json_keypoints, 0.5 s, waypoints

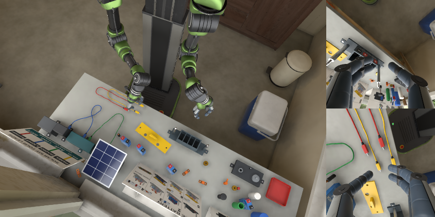R 370 1 849, 3 5 -100, -92 40 -1, 33, tips 0 -26 145, 12 25 146, -12 25 146. L 322 400 941, 21 16 -97, -49 87 3, 34, tips 0 26 146, 12 -25 147, -12 -25 147. Base. Camera 843 241 2175, -36 -5 -93, -33 94 8
{"right": {"points": [366.4, -5.3, 969.2, 395.0, -9.4, 849.8, 345.9, 11.7, 849.2], "thumb": [0.0, -25.8, 145.3], "index": [11.5, 24.8, 146.4], "middle": [-11.5, 24.6, 146.4]}, "left": {"points": [296.4, 380.9, 1056.6, 308.5, 423.1, 941.7, 334.9, 376.2, 939.9], "thumb": [0.0, 26.0, 145.8], "index": [11.5, -24.9, 146.7], "middle": [-11.5, -24.9, 146.7]}, "base": [0.0, 0.0, 0.000]}

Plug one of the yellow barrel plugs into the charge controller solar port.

{"right": {"points": [327.7, 11.2, 919.3, 355.6, 14.2, 799.6, 302.8, 24.6, 799.6], "thumb": [0.0, -25.3, 144.8], "index": [11.5, 24.7, 146.3], "middle": [-11.5, 24.2, 146.5]}, "left": {"points": [296.5, 381.0, 1056.5, 308.5, 423.4, 941.6, 335.2, 376.0, 939.8], "thumb": [0.0, 26.3, 145.8], "index": [11.5, -25.3, 146.8], "middle": [-11.5, -25.3, 146.8]}}
